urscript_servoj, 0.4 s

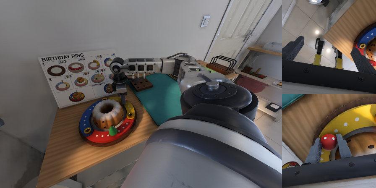R joints 68 69 -72 106 -99 90 -13, 413 -340 56, 0 0 -100, -75 66 0, 35. L joints 105 25 -86 86 -77 101 -118, 465 91 235, 0 0 -100, 0 -100 0, 110. Torso joints 358. Base. Head -54 40. Camera 89 -69 440, 45 -62 -64, -81 -58 0
servoj([1.1810, 1.2012, -1.2537, 1.8498, -1.7192, 1.5637, -0.2270]) # right
rq_move(175) # right
servoj([1.8356, 0.4445, -1.5084, 1.5052, -1.3404, 1.7592, -2.0511]) # left
rq_move(0) # left
set_torso([0.358])
set_base([0.000, 0.000, 0.0000])
set_head([-0.9494, 0.6986])

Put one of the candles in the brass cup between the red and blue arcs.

servoj([1.1795, 1.2011, -1.2545, 1.8498, -1.7200, 1.5619, -0.2268]) # right
rq_move(152) # right
set_base([0.000, 0.000, -0.0001])
